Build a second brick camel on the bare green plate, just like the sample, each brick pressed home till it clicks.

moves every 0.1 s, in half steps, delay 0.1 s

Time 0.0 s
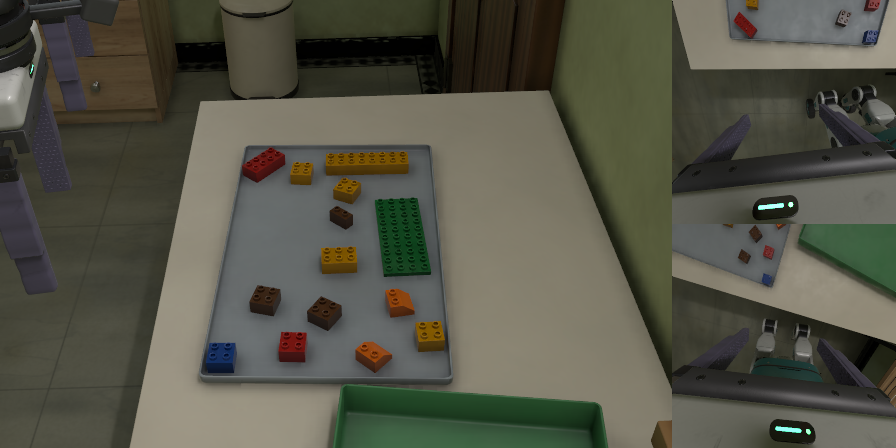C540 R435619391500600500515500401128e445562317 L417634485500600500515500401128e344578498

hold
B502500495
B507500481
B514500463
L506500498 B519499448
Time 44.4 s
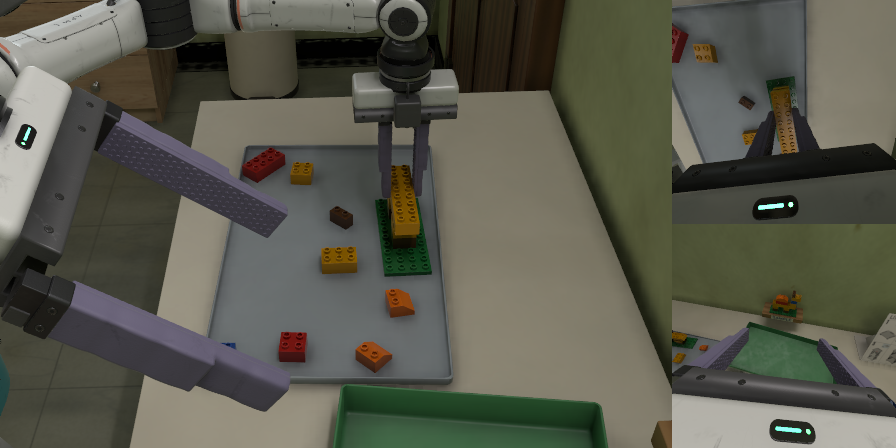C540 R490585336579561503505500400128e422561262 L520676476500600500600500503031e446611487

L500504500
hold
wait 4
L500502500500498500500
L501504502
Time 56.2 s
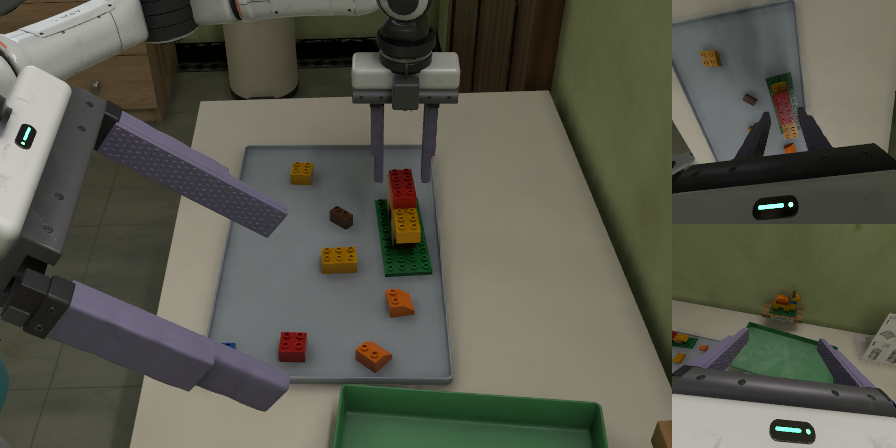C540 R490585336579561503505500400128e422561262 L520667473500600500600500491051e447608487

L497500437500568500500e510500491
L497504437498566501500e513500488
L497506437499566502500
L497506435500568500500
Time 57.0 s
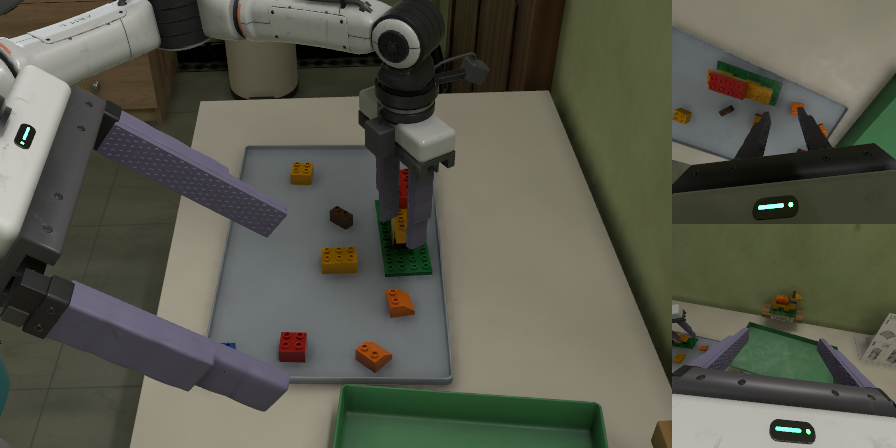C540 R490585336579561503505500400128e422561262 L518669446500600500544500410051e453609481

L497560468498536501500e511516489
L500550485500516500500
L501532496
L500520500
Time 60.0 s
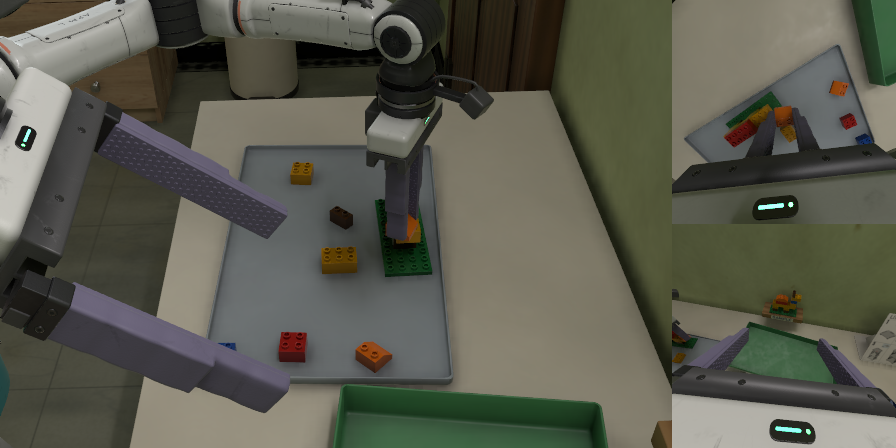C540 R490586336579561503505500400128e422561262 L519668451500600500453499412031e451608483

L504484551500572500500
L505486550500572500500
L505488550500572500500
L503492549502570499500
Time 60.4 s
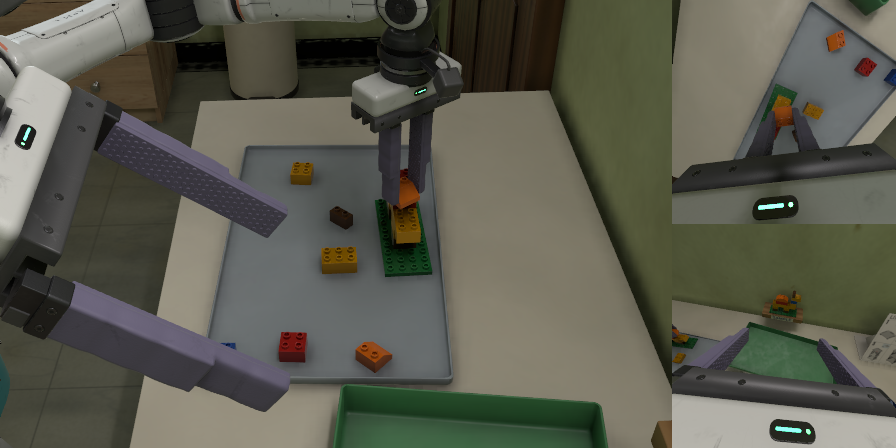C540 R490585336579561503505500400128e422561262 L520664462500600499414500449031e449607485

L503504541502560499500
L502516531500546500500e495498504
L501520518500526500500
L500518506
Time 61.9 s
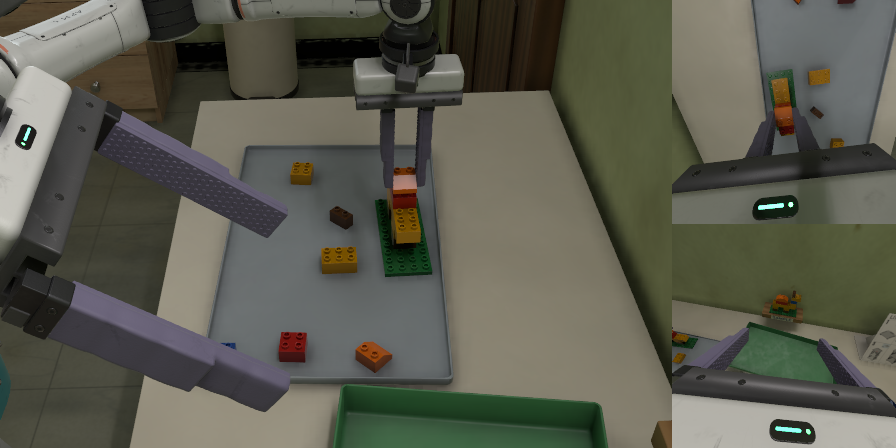C540 R490585336579561503505500400128e422562262 L521668472500600500400500495031e447608486

L500506500
L500506500
L500510500
L500516500
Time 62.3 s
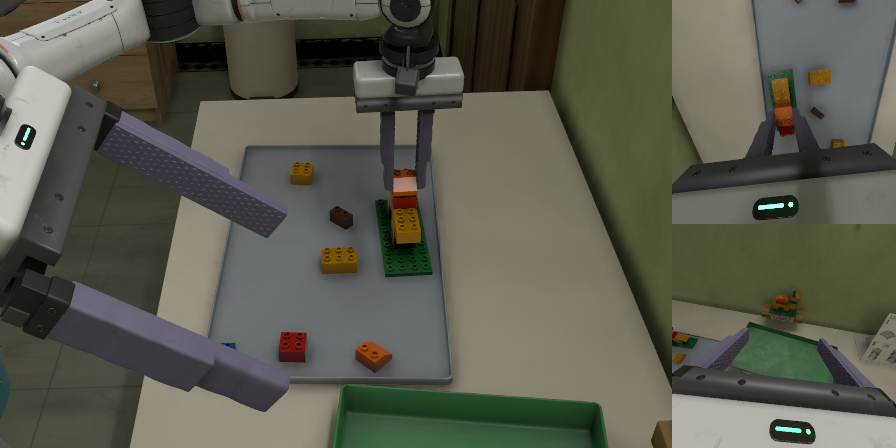C540 R490585336579561503505500400128e422562262 L521669472500600500400500495031e447608486

L500522500
L500526500
L500526500
hold
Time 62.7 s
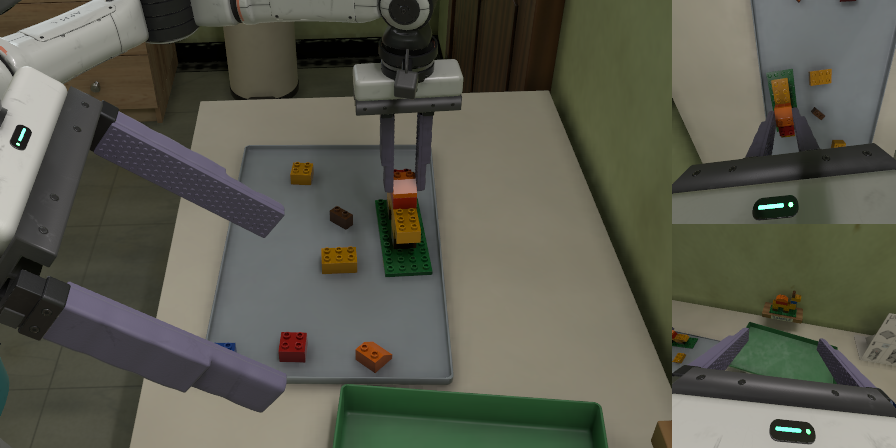C540 R490585335579561504505500400128e422562262 L521670472500600500400500495031e447608486

hold
L500516500
L500506500500500500520
L500502500
hold
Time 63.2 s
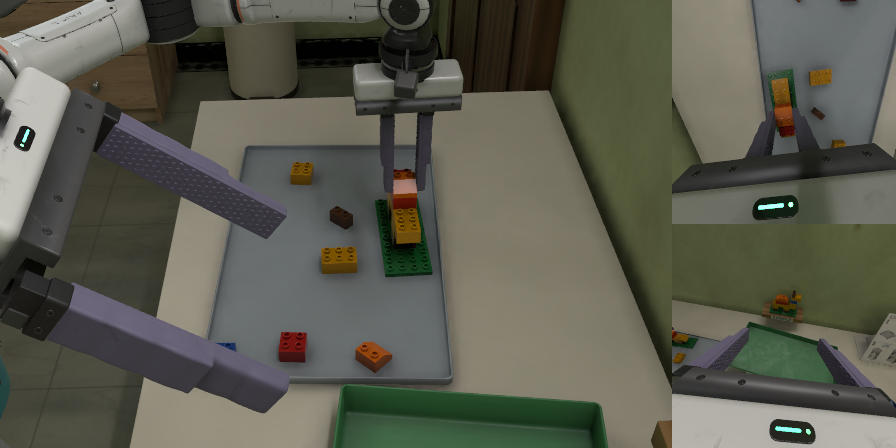C540 R490586336579561503505500400128e422562262 L521670472500600500400500495031e447608486

hold
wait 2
L500498500
hold
hold
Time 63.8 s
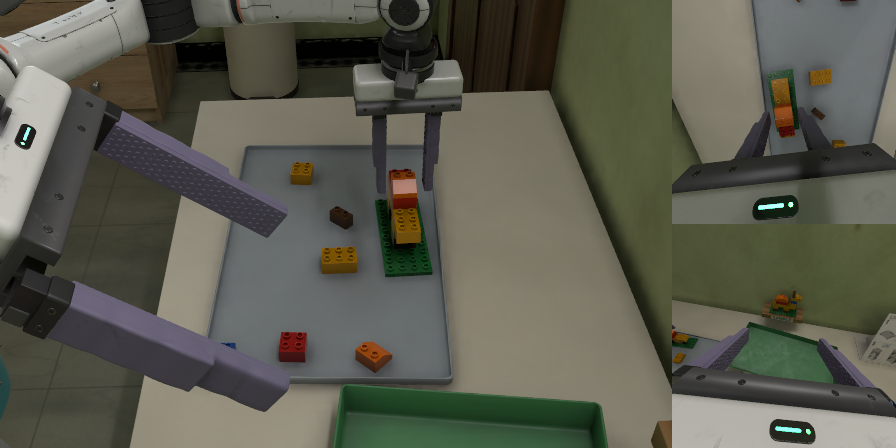C540 R490585336579561503505500400128e422562262 L521670472500600500400500496051e447608486

hold
L500486500
L498472494500502500500
L495460474500510500500
L491456453500520500497
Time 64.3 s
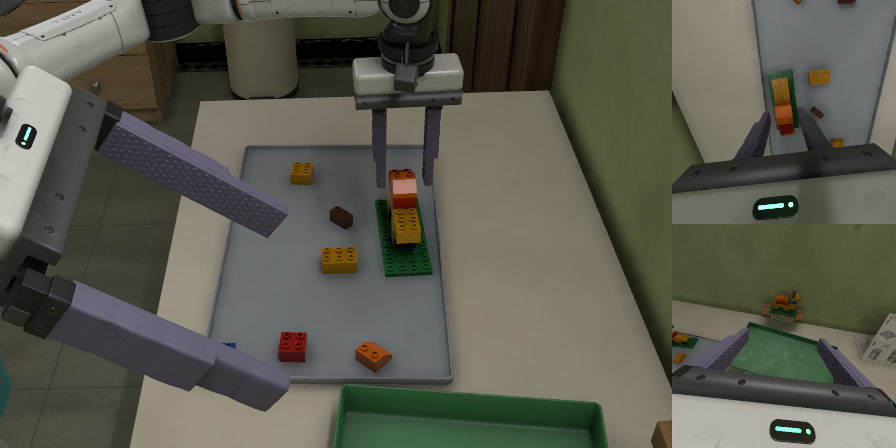C540 R490585336579561503505500400128e422562262 L521667471500600500400500496051e447607486

L486478433500528500500
L483508422501534502500
L484526417499536502500e510504491
L483532415498534501497e515502488
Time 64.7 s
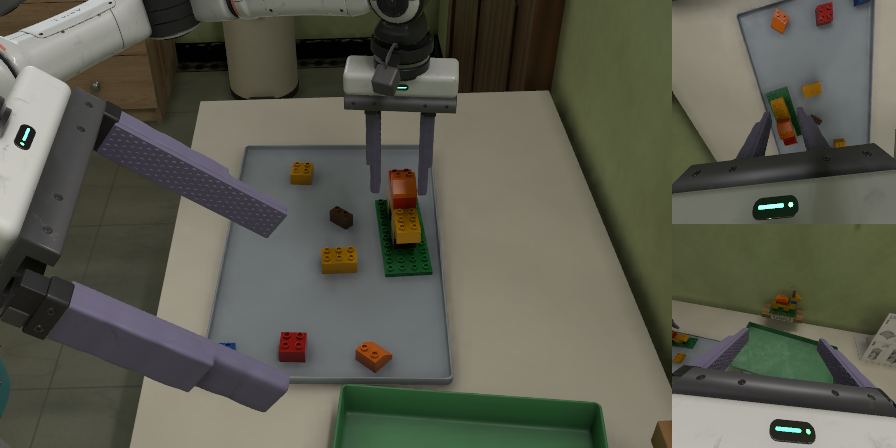C540 R490585336579561503505500400128e422562262 L518662458500600501401500516048e449607485

L481536416500534500500
L482538418500534500500
L484536417498536501500
L484536417498536501497
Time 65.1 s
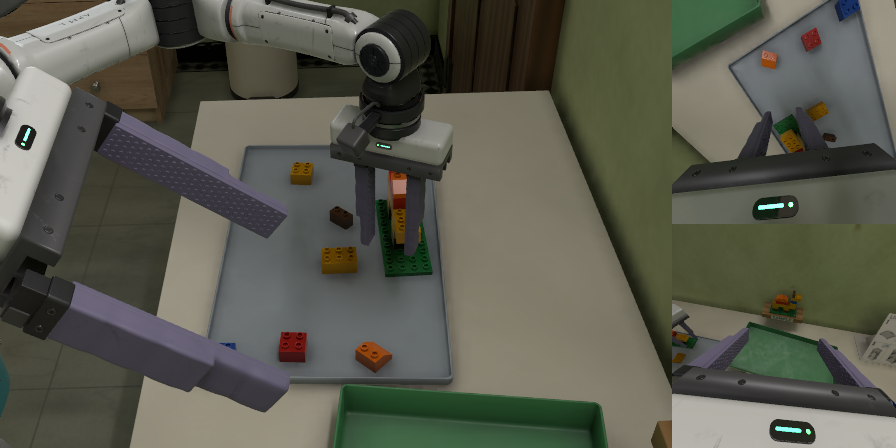C540 R490586336579561503505500400128e422561262 L514670439500600501409500541045e452608482

L484536417498534501500
L483538424500530500500
L488536441500524500500
L491532461498516501500
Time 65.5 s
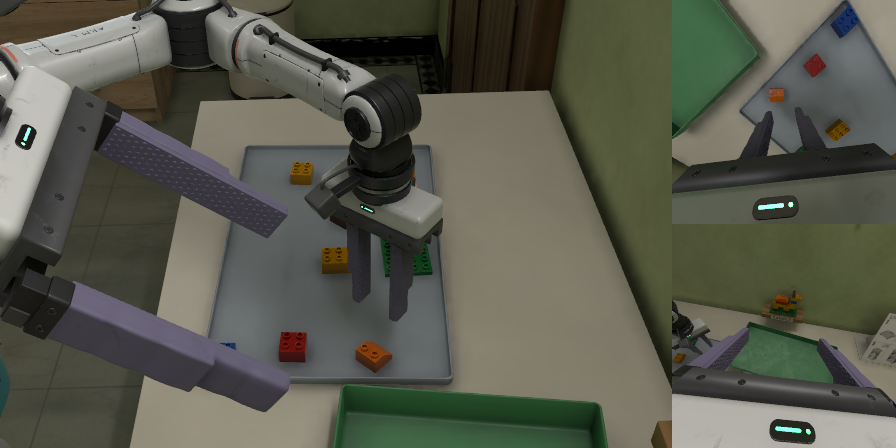C540 R490585336579561503504500400128e422561262 L510678422500600500423500563042e458612476

L497524482498508501500
L499516496
Le499494502
L500502500
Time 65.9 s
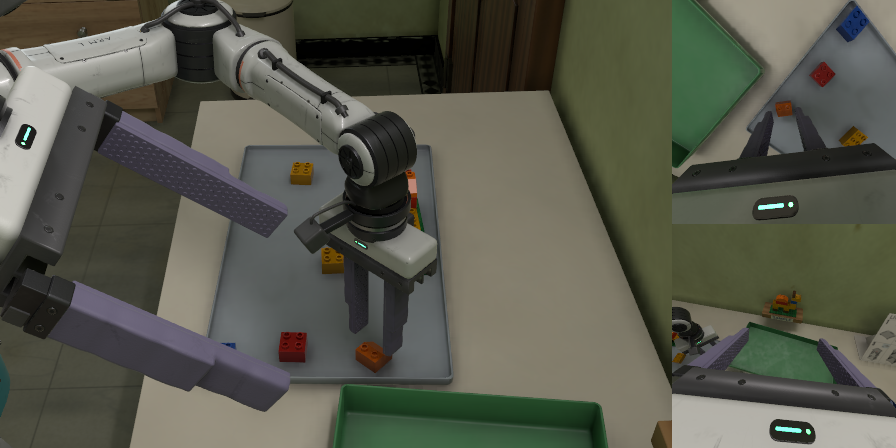C540 R490585336579561503505500400128e422561262 L509684416500600500428500569042e459615473

hold
hold
hold
L503504503500500500504
L503510503
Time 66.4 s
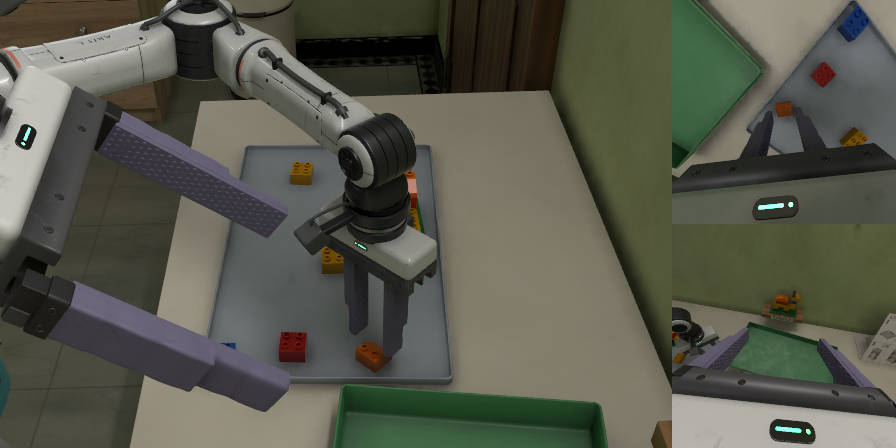C540 R490585336579561503505500400128e422561262 L509684416500600500428500569042e460614473

L502518501
L501522502
L500522500
L500520500500500500476
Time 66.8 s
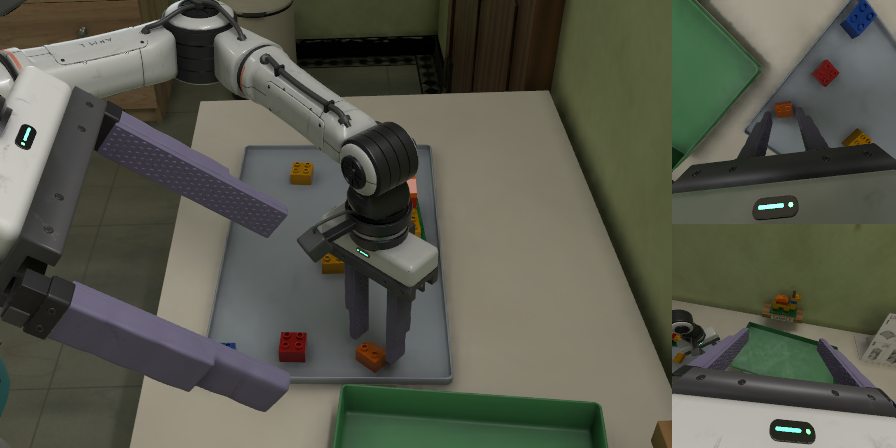C540 R490585336579561503505500400128e422561262 L509687417500600500428500569046e459615473

L500514500
L500508500
hold
hold
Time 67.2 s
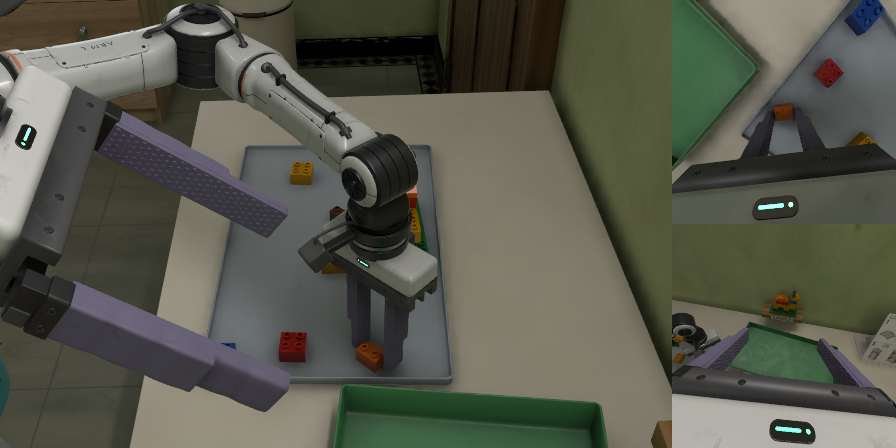C540 R490585336579561503505500400128e422561262 L509690417500600500428500569031e459616473

hold
hold
L501484502
L502466506500498500500
L504440522500492500500
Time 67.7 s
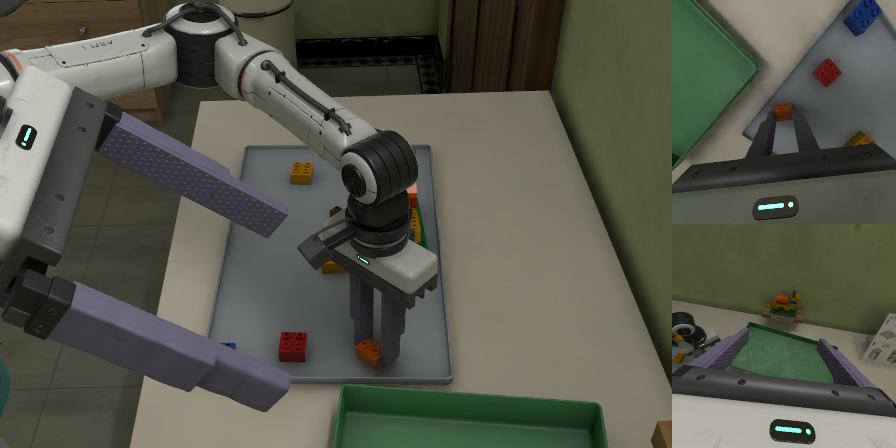C540 R490586336579561503505500400128e422561262 L509688417500600500428500569031e459616473

L506424544500484500500
L510428568500476500500
L513442588500470500500
L516454597500466500500e470478533
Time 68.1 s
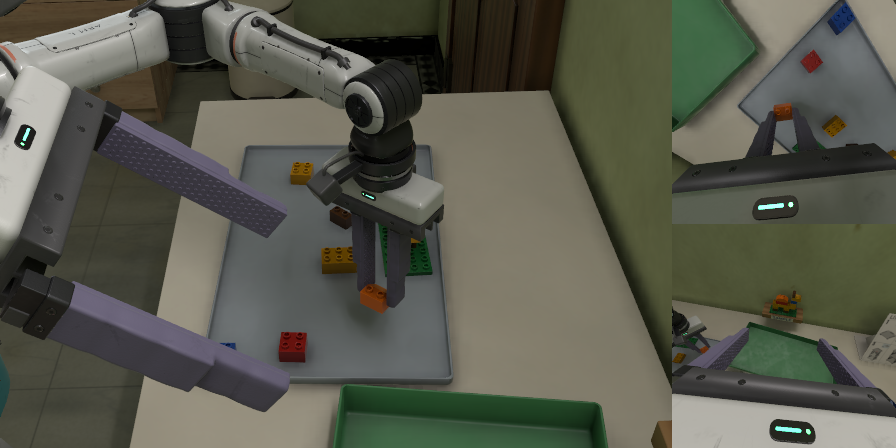C540 R490585336579561503505500400128e422561262 L511673429500600500419500558031e456611478

L517460601502464499500e472478526
L517462601502464501500e473486524
L515464602501464502500e478490518
L516462603502464499500e481486515
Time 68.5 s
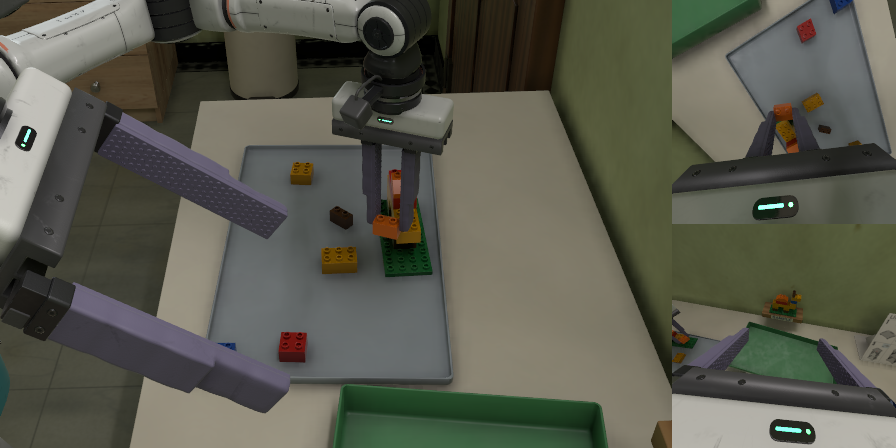C540 R490585336579561503505500400128e422561262 L515664451500600499406500534031e449607484

L516464603502462499500e488486509
L518472603502462499500
L517490599502466499500
L514524573502474499500
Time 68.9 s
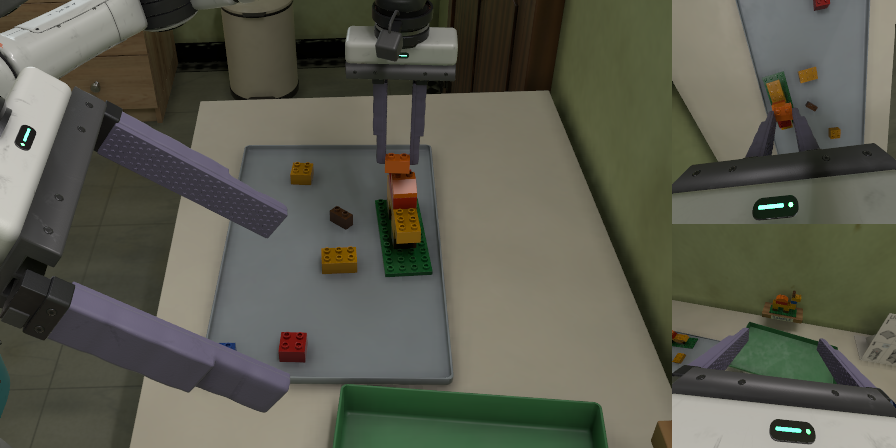C540 R490585336579561503505500400128e422561262 L519657473500600499400500506031e447604487

L508554544502484499500
L503550520
L502530506
L500514500
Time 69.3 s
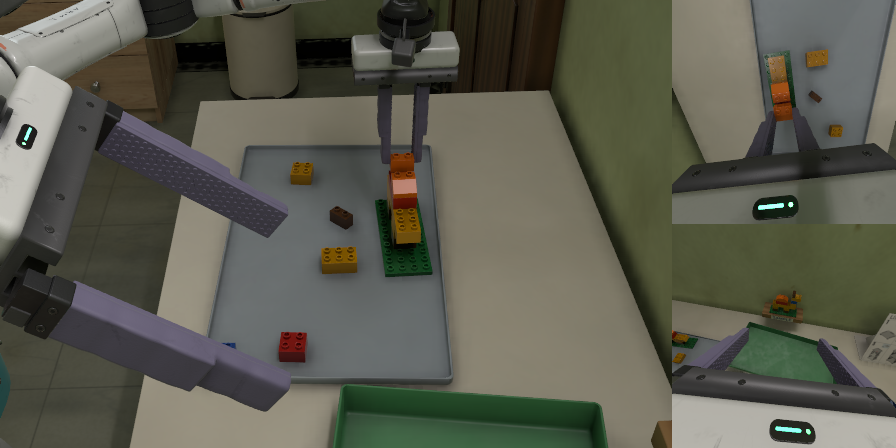C540 R490585336579561503505500400128e422561262 L520666482500600500400500496031e446607487

L499508498
hold
hold
hold
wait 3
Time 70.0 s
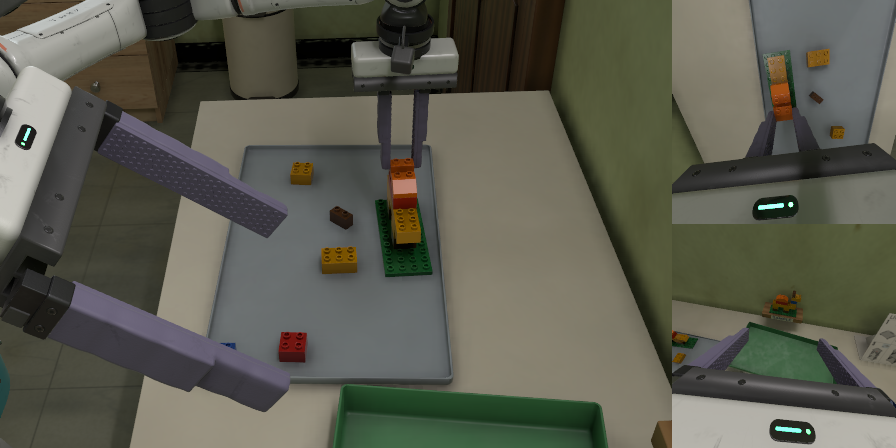C540 R490585336579561503505500400128e422561262 L520668482500600500400500496031e446608487

L501500496
L501502496500498500500
L501504496
L499504498
L499504498
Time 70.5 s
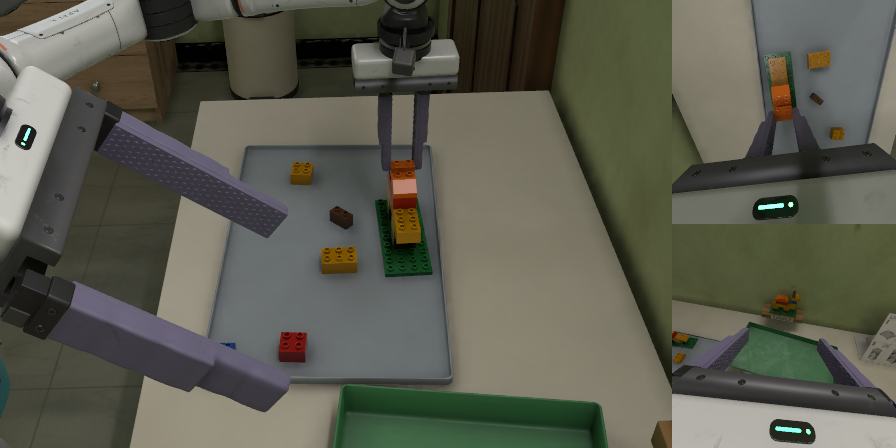C540 R490585336579561503505500400128e422561262 L521668481500600500400500495031e446608487

L500504500
L500506500
L500510500
L500516500
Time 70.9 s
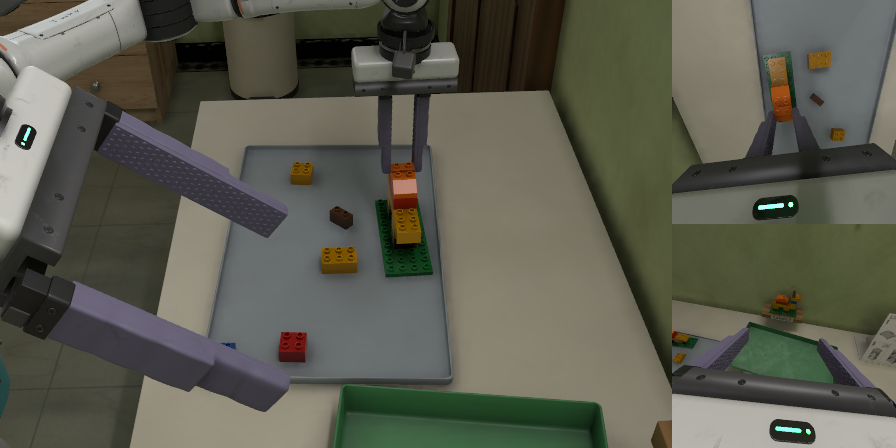C540 R490585336579561503505500400128e422561262 L521669481500600500400500495031e446608487

L500522500
L500526500
L500526500
hold
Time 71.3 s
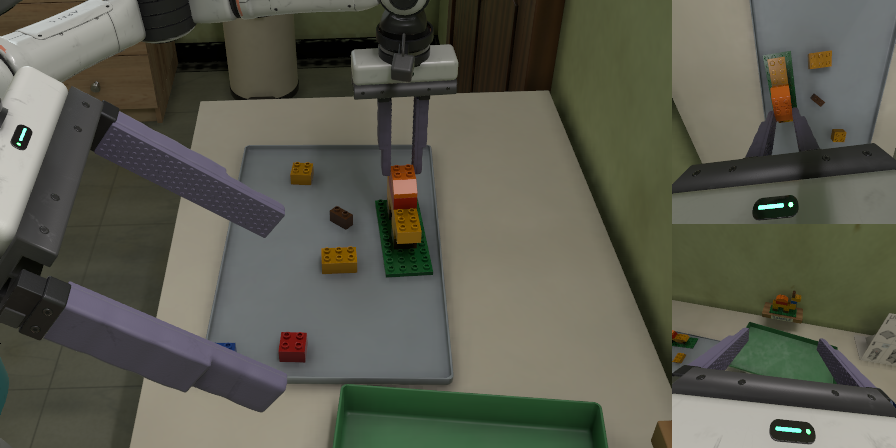C540 R490585336579561504505500400128e422561262 L521670481500600500400500495031e446609487

hold
L500516500
L500506500501500502520
L500502500
hold
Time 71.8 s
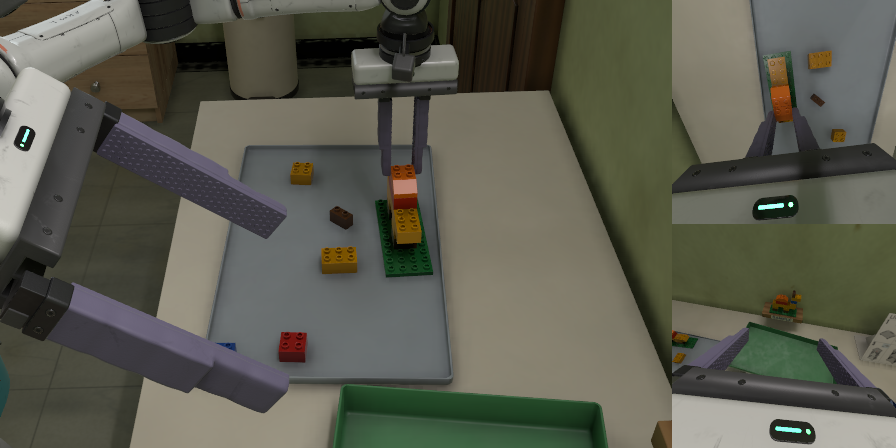C540 R490586336579561503505500400128e422561262 L521670481500600500400500495031e446609487

hold
L500500500
hold
hold
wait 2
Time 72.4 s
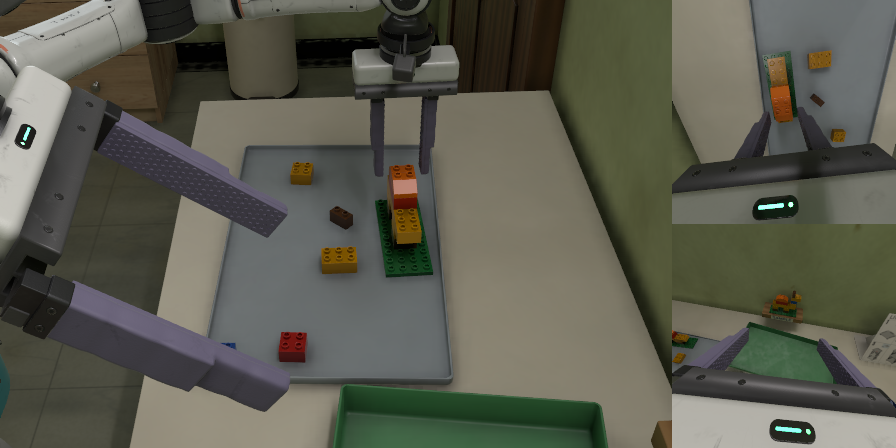C540 R490585336579561503505500400128e422561262 L521670481500600500400500495051e446609487

L498484501
L493466504
L472456520500504500500
L446460539500508500500e449484535
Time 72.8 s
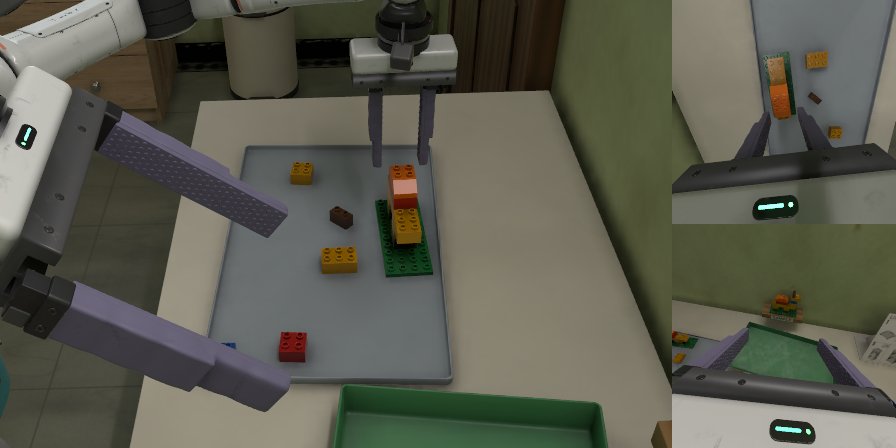C540 R490585336579561503505500400128e422561262 L519665482500600500400500496051e446608488

L428486555500510500500
L419518559500510500500
L415536562498510501500
L417540562498510501500
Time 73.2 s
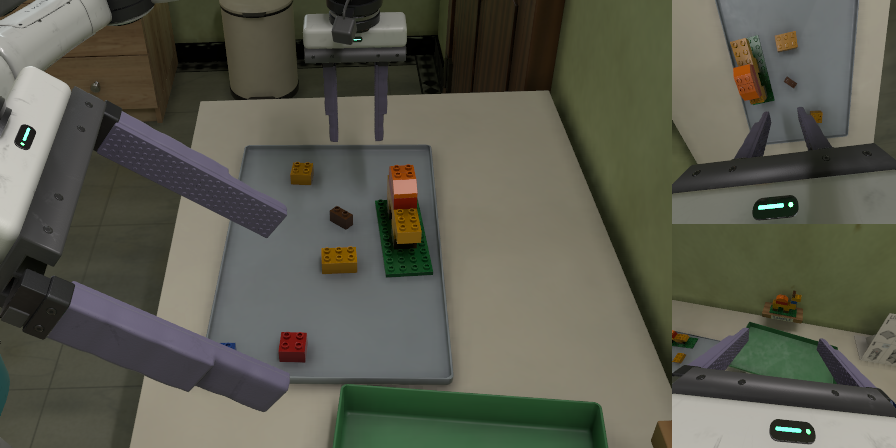C540 R490586336579561503505500400128e422561262 L503664494500600500400500503051e431607497

L422548556500510500500
L429558551501510502500
L450562536
L473558522500502500500
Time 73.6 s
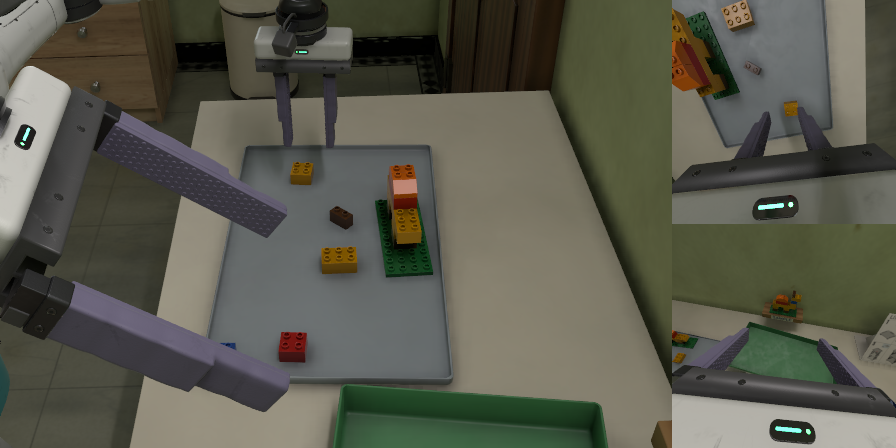C540 R490585336579561504505500400128e422561262 L487676506500600500401500510051e413609503

L488542509500502500500
L497524503
L500510500
L500504500
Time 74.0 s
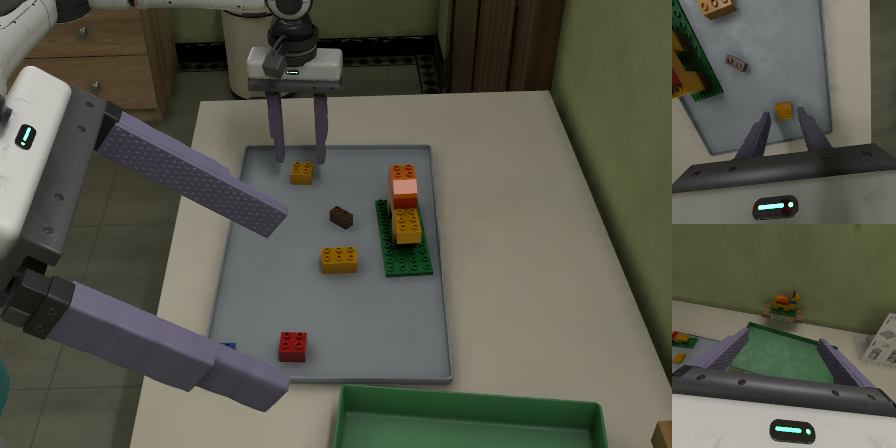C540 R490585336579561503505500400128e422561262 L485683508500600500401500511051e410609504

L500502500
hold
hold
L500512500
L500524500
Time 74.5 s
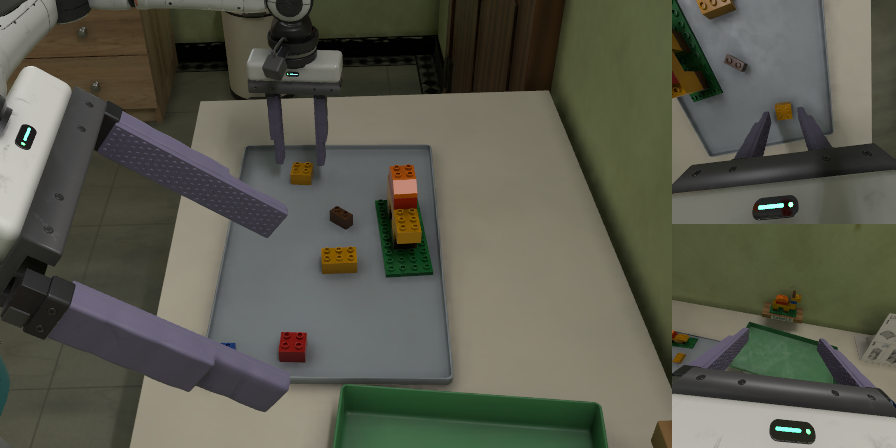C540 R490585336579561503505500400128e422561262 L485684508500600500401500511051e410609504

L500528500
L502526499500500500471
L500518500
L500508500
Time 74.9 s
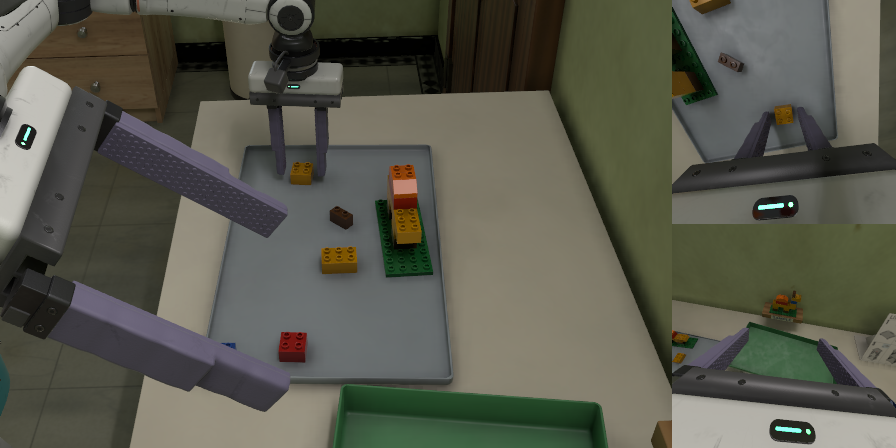C540 R490585336579561503505500400128e422561262 L485689508500600500401500511051e411610503

hold
hold
hold
hold
